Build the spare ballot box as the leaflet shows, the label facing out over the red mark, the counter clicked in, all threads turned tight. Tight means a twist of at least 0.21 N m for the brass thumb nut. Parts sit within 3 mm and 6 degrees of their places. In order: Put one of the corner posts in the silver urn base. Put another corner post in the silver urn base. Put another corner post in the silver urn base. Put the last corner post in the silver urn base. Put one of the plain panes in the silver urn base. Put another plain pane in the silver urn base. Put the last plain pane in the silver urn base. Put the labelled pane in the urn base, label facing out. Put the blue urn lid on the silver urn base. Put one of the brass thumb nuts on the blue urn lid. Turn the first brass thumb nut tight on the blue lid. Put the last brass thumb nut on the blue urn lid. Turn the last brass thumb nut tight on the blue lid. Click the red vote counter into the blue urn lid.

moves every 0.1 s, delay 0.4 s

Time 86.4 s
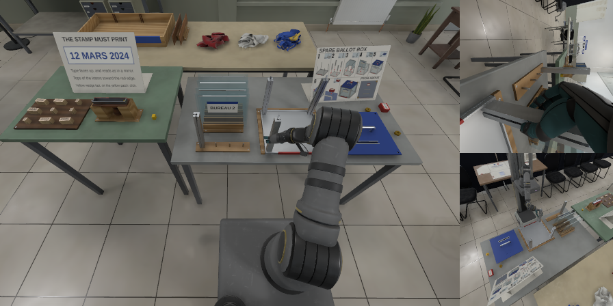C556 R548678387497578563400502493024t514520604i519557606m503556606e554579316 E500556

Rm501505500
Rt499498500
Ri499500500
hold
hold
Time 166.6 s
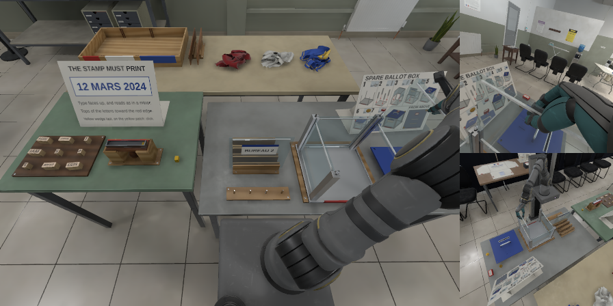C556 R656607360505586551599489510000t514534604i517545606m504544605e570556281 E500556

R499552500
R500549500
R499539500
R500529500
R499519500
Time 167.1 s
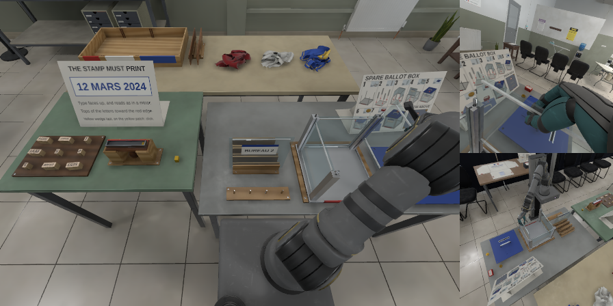C556 R656631360505586550599488510000t514534604i517545606m504544605e573561288 E500556

R499514500
R500511500
R500510500
R500507500
hold
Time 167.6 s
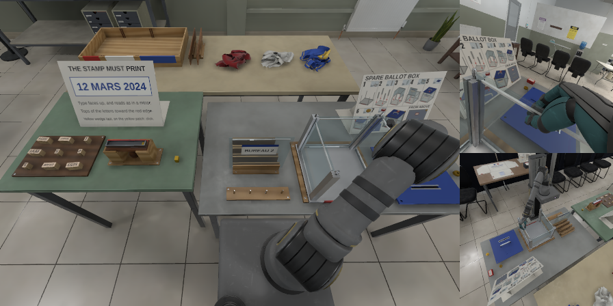C556 R656648360505586550599488510000t514534604i517545606m504544605e575568295 E500556

hold
Rt502514494i500492497m500495497
Rt500505498i500497499m500498499
Rt500499500i500501500m500501500
Rt500499500m500501500
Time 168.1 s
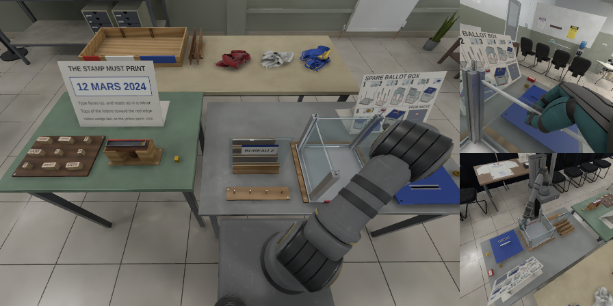C556 R656652360505586550599488510000t514534604i517545606m504544605e576570296 E500556

Rt500499500i500502500m500502500
Rt500498500i500502500m500502500
Rt499494500i500506500m500507500
Rt499490500i500509500m500510500
Rt499493500
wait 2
Rt500499500
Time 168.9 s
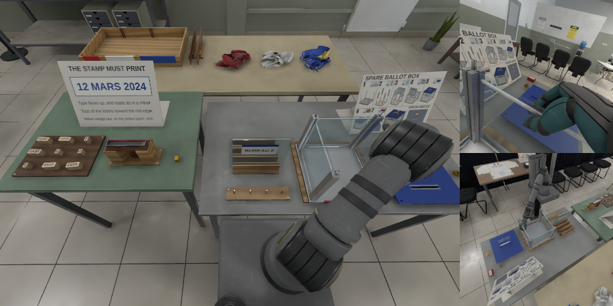C556 R656653360505586550599488510010t514528604i517551606m504550605e576570296 E500556

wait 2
R499489498t500499500i500501500m499501500
R499476496
R499460493501501500500t500499500m500501500
R498451490
R492445489500498500500
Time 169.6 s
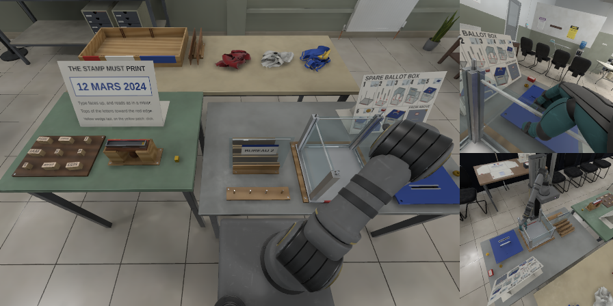C556 R656653360505586550599488510022t513522604i517557606m504556605e576570296 E500556

R483447489499494500500
R466462494499488500500
R452480499500483501500
R442494504500479501500
R440498506499477501500
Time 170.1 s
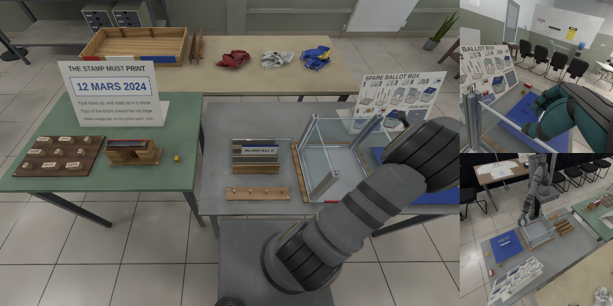C556 R654634356505586551599488510024t513521604i517558606m504558605e573561288 E500556

R439500507499477501500
R439501507499477501500
R439500507500477501500
R439499507500477501500
R440499507500477502500e514509469
